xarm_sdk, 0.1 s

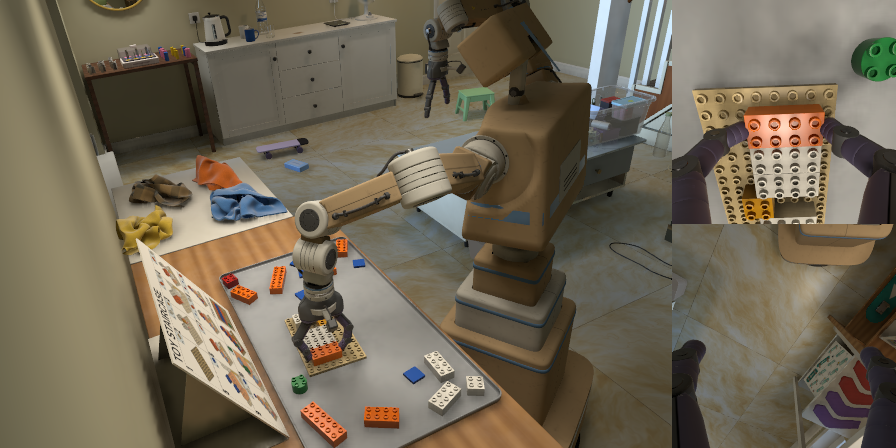R 348 -215 272, 0 0 -100, 0 100 0, 126, tips 0 -74 146, 0 74 147. L 185 665 35, 1 1 -100, 57 82 1, 57, tips 0 38 146, 0 -36 146. Base. Camera -360 1306 814, 53 -69 -50, -82 -57 -8
right.set_servo_cartesian([347.9, -214.6, 271.8, 179.9, 0.0, 180.0])
right.set_gripper_position(850)
right.move_thumb(0.0, -74.4, 146.1)
right.move_index(0.0, 73.7, 146.7)
left.set_servo_cartesian([185.3, 665.4, 34.6, 179.4, -0.1, 145.2])
left.set_gripper_position(381)
left.move_thumb(0.0, 37.6, 145.7)
left.move_index(0.0, -35.5, 145.8)
base.move(0.0, 0.0, 0.0)

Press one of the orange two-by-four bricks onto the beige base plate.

right.set_servo_cartesian([348.1, -214.6, 271.7, 179.9, 0.0, 180.0])
right.move_index(0.0, 73.6, 146.8)
left.set_servo_cartesian([184.4, 664.1, 21.9, 179.8, -0.1, 145.2])
left.set_gripper_position(282)
left.move_thumb(0.0, 8.8, 138.0)
left.move_index(0.0, 8.8, 129.2)
base.move(0.2, -0.1, 0.0)
